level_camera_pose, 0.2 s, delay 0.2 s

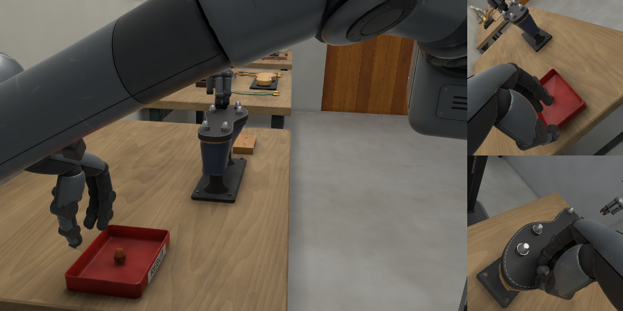R -26 240 1073, -1 100 -1, 15 0 -99, 10, tips 15 33 123, 25 60 124, 6 58 124, -13 41 58. L -187 280 484, 0 100 0, -27 0 -96, 30, tips 17 -24 123, 26 -70 125, 6 -70 125, -13 -40 67. Base. Camera 416, 1 34 94, 100 -2 0
R493560518499600499515500401010t500500500i500500500m500500500r500500500 L453570371500600500473500404030t500500500i500500500m500500500r500500500 B500500500

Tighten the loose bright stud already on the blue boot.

R494561518500600500437500422000t505517495i499491497m500492496
